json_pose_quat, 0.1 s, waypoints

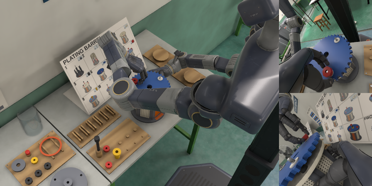R 457 -34 85, -39 91 -14, 92 39 0, 87, tips 15 -7 124, 21 94 126, 4 94 126, -12 94 121, -28 91 108. L 498 43 180, 0 1 -100, 86 52 1, 34, tips 15 -22 124, 24 -71 125, 6 -71 125, -10 -40 62, -22 -39 55. Base. Camera -102 819 1331, 37 -50 -78, -79 -61 2
{"right": {"position": [0.457, -0.034, 0.085], "rotation": [0.547, -0.417, -0.630, -0.361], "gripper": 0.087, "thumb": [0.015, -0.007, 0.124], "index": [0.021, 0.094, 0.126], "middle": [0.004, 0.094, 0.126], "ring": [-0.012, 0.094, 0.121], "little": [-0.028, 0.091, 0.108]}, "left": {"position": [0.498, 0.043, 0.180], "rotation": [0.000, -0.492, -0.871, -0.003], "gripper": 0.034, "thumb": [0.015, -0.022, 0.124], "index": [0.024, -0.071, 0.125], "middle": [0.006, -0.071, 0.125], "ring": [-0.010, -0.040, 0.062], "little": [-0.022, -0.039, 0.055]}, "base": [0.000, 0.000, 0.000]}

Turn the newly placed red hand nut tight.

{"right": {"position": [0.456, -0.035, 0.085], "rotation": [0.547, -0.416, -0.630, -0.360], "gripper": 0.072, "thumb": [0.016, 0.021, 0.127], "index": [0.020, 0.076, 0.126], "middle": [0.004, 0.087, 0.125], "ring": [-0.013, 0.089, 0.122], "little": [-0.028, 0.092, 0.109]}, "left": {"position": [0.497, 0.043, 0.180], "rotation": [-0.002, -0.287, -0.958, 0.000], "middle": [0.006, -0.072, 0.125], "ring": [-0.010, -0.040, 0.063], "little": [-0.021, -0.039, 0.059]}}
